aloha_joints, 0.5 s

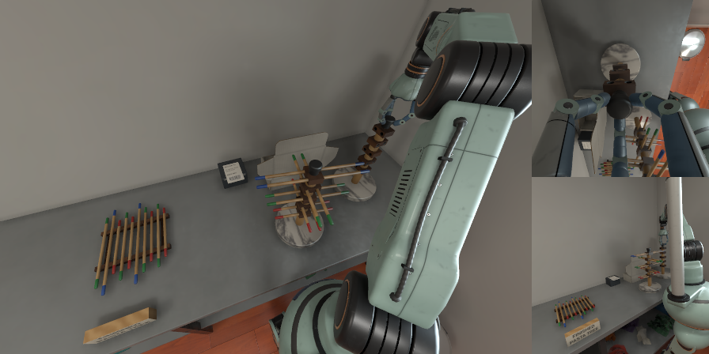R joints 47 35 61 3 81 165, 421 -435 373, 1 0 -100, -84 54 -1, 31, tips 0 -25 146, 19 11 146, -21 11 146. Torso joints 319. Base. Head -22 50. Camera 40 181 766, 59 -24 -77, -38 -93 0
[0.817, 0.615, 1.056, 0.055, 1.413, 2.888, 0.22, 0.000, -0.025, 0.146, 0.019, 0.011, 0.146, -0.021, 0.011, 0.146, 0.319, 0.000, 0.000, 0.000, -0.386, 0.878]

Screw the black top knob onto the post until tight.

[0.818, 0.612, 1.062, 0.055, 1.409, 2.885, 0.28, 0.000, -0.028, 0.146, 0.023, 0.014, 0.146, -0.025, 0.013, 0.147, 0.319, 0.000, 0.000, 0.000, -0.385, 0.878]
